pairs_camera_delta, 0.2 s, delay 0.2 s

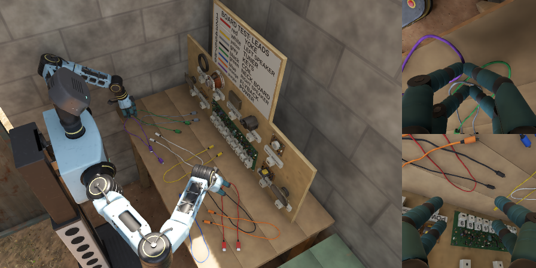R 61 204 1317, 25 29 92, -85 -40 35, 66, tips 18 -41 131, 19 41 131, -19 41 131, -19 -41 131. L -377 -108 1794, 21 64 74, -5 -75 66, 0, tips 19 -1 130, 19 -13 130, -19 -4 133, -19 6 132. Base. Camera 1318, 0 -66 -75

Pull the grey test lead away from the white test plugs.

R: position x=+0 y=+0 z=+0 grip=+1 thumb thumb_x=+0 thumb_y=+1 thumb_z=+0 index index_x=+0 index_y=+0 index_z=+0 middle middle_x=+0 middle_y=+0 middle_z=+0 ring ring_x=+0 ring_y=+0 ring_z=+0 | L: position x=-8 y=+2 z=+24 rotation rx=+0.1 ry=+1.2 rz=-1.1 grip=+1 thumb thumb_x=+0 thumb_y=-9 thumb_z=-5 index index_x=+0 index_y=+15 index_z=-7 middle middle_x=+0 middle_y=+21 middle_z=-12 ring ring_x=+0 ring_y=-19 ring_z=-10 | base forward=+0 left=+0 turn_left=+0.0
